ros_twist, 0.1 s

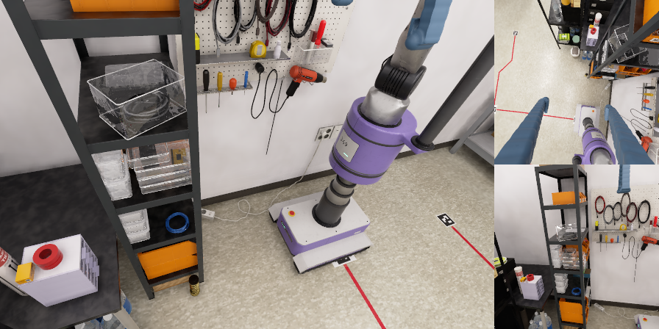R 578 284 974, 0 0 -100, 0 -100 0, 190. Camera 1006 697 1119, -31 -62 -72, -93 35 10

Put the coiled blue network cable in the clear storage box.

twist: {linear: {x: -0.005, y: -0.003, z: -0.005}, angular: {x: 0.00, y: 0.01, z: 0.00}}
gripper: {position: 0.150}
